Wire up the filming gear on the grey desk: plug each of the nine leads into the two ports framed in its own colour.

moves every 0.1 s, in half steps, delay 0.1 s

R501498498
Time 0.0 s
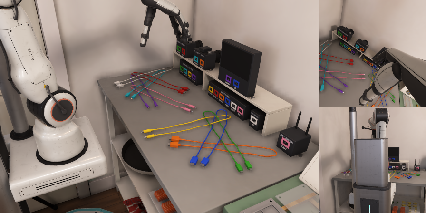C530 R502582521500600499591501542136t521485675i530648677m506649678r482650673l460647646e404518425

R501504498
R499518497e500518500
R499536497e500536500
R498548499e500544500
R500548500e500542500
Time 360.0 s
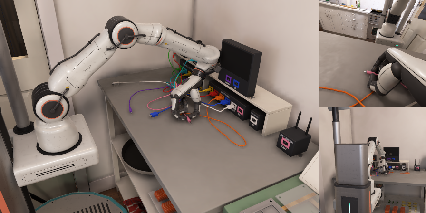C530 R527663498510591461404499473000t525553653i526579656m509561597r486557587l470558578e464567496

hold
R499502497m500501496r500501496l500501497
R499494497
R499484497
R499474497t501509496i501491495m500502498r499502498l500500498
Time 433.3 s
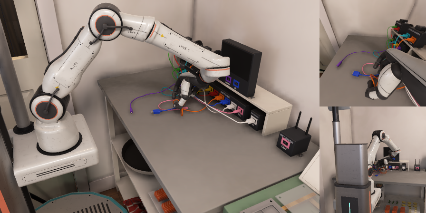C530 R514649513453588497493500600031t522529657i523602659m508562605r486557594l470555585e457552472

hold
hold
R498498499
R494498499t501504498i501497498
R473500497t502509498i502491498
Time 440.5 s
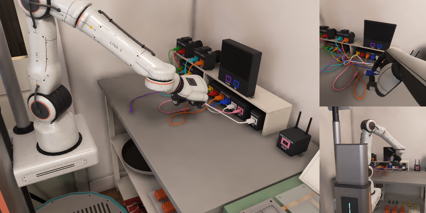C530 R525633488498586551594485530004t525549655i526585657m509564589r485561580l469559573e411532463

R518488504506552496500
R519488506505552498500
R521488507504554500500
R522488510505554502500
R522486514505552504500
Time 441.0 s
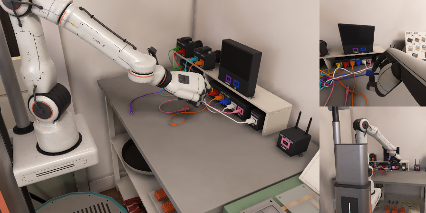C530 R533630488525583550597483481004t525549655i526585657m509564589r485561580l469559573e396532466

R526486516503552503500
R531484518502552505500
R533488524504552506500
R536492527505552509500
R541492530505552509500
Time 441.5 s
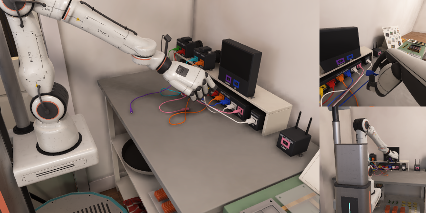C530 R541627491543583537576489436004t525549655i526585657m509564589r485561580l469559573e397532465

R549494533506550511500
R559498540506548511500
R566502543507546510500
R566508543506532507500
R559510535503516503500
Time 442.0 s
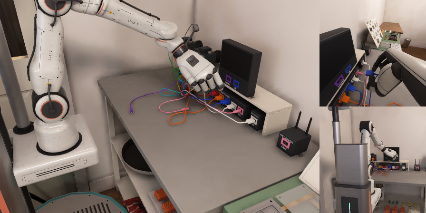C530 R556626499548586519538499407004t525549655i526585657m509564589r485561580l469559573e421534475

R547508523502506501500
R535504516
R518500508
hold
Rt503529484i505472482r500500499l500500499
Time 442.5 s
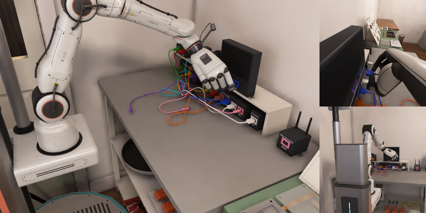C530 R567629506547587516530502405004t525549655i526585657m509564589r485561580l469559573e434540482

Rt503525487i504476486m500501498r500501498l500501498
R500498500t502521490i503479489m500501497r500501497l500501497
R505498502496502500500t502517492i503483491m500501497l500501498
R511498505490504502500t501514493i503486492m500500499l501500500
R510500507t501516493i503484492m500500501r500500501
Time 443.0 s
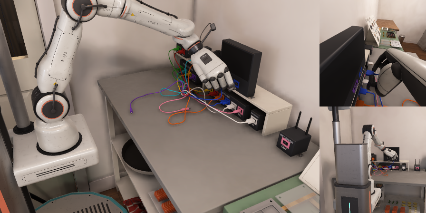C530 R568628506548586515530500405005t525548655i525585657m509565586r486562577l468561570e435540483

R509498504t501514493i503486492m500499502l501499502
R506498501i503486493
R506498501m500500502
R505498502
R505498502
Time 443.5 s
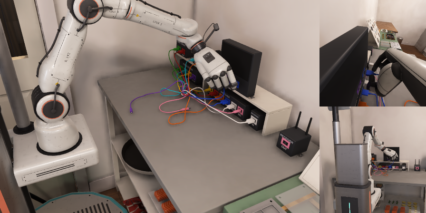C530 R570628507547587512529498404005t525548654i526585657m509564588r486562579l468560571e438542485

R504498502498500499500t502516493i502484492
Rt503519491i503481490
R502500501500500500500t503522490i504478488
Rt504525488i505476486
Rt505529484i506472482
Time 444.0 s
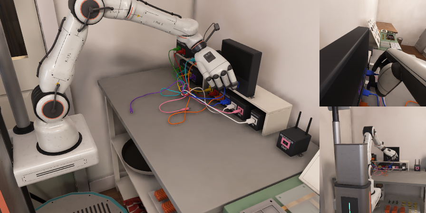C530 R571628507547587511529497404005t524548654i525585657m509565589r486562579l468560571e439543486

R504498500t505530483i506471481
R508498501499500502500
R510498502498498504500
R512498503498498504500
R511498505499500502500
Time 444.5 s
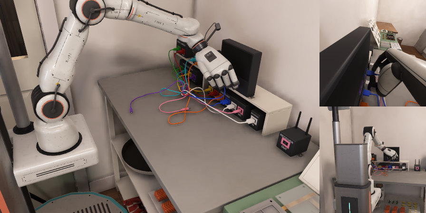C530 R572628508546588511529497404004t521549654i526585657m509565589r486562579l468560571e440543486

R509500504
R510500502
R510500502
hold
R506498501t510530484i505471481
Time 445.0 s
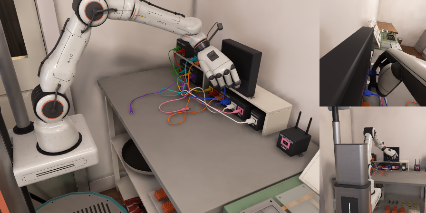C530 R574628509545589511529497404004t520549654i526585657m509565589r486562579l468560571e442545487

hold
hold
hold
hold
hold
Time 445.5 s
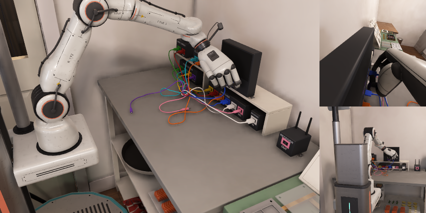C530 R574628509545588511529497404004t522549654i526585657m509565589r486562579l468560571e442545487

R505500498504496502500
R505498498505494502500
R503498499505502498500
R503500503504510495500
R504498502499502502500
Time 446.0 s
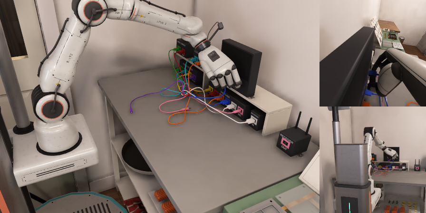C530 R574628509545588514530500405004t522549654i526585657m509565589r486562579l468560571e441544486

R507496499497492507500
R506498501499498502500
R504500502502508495500
R505500502502506496500
R506498501499498502500
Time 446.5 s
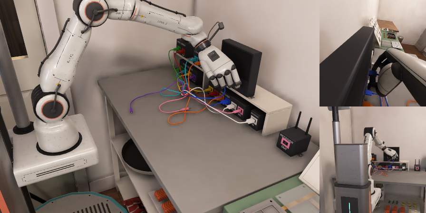C530 R574628509546588513528500404004t522549654i526585657m509565589r486562579l468560571e442545487

R506498501499494502500
R506498501t510530483
hold
hold
hold
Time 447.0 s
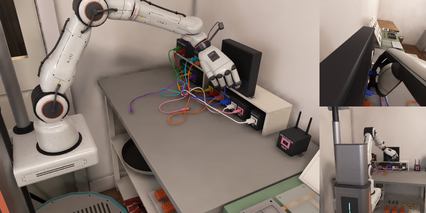C530 R574628509545588514530500405004t523549654i526585657m509565589r486562579l468560571e442545487

hold
hold
hold
R506498501499496502500
R509498500498494504500
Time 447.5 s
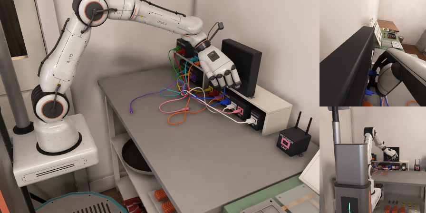C530 R574628509545588514530499405004t524549654i526585657m509565589r486562579l468560571e442545487

R508498501501502498500
R507500503503508493500
R507498503501502498500
R509496500498492505500
R509498500500498500500
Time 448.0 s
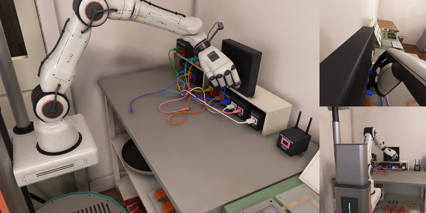C530 R574628510545588514530499405004t525549654i526585657m509565589r486562579l468560571e442545487

R507498503502508495500
R508498501501502498500
R509496500498492505500
R509496500499496502500
R508498501502506496500
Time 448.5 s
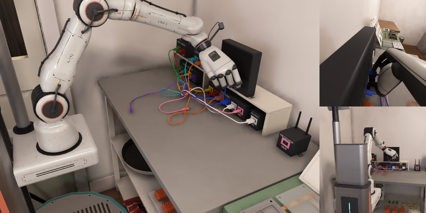C530 R575628510544589514531499405004t524549654i526584657m509565589r486562579l468560571e442545487

R507498503502504496500
R508498501500498500500
R508496501499496502500
hold
hold
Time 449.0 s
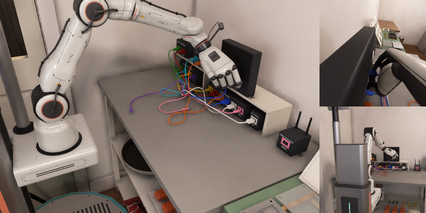C530 R575629510545588514530499405004t524549654i526585657m509565589r486562579l468560571e442545487

R504498500
R501498498
R499498497
R496498498
hold
hold
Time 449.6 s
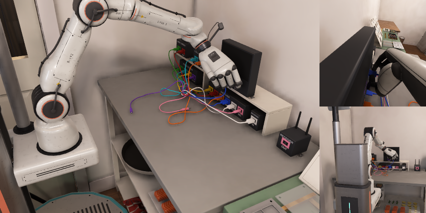C530 R575629510545588514531499405004t525549654i526584657m509565589r486562579l468560571e442545487

hold
Rt504516493i502485492
Rt500501500i500499500
Rt500499500i500501500
Rt500498500i500502500
Rt501498500i500502500
Rt501498500i500502500
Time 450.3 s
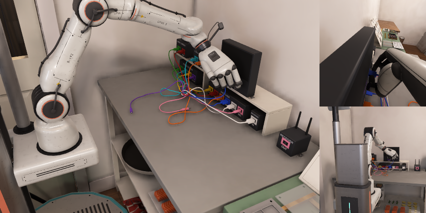C530 R575628510545588514531499405008t524546655i525587657m509565589r486562579l468560571e442545487

Rt500495500i499506500m500498506r500498505l501498505
Ri499504500m500497510l500498504
Rt499498500m500497511r500497509l501497508
Rm500500509r500499504l501499503
R495490496m500500506l502497505
R490476493r500500503l501498504
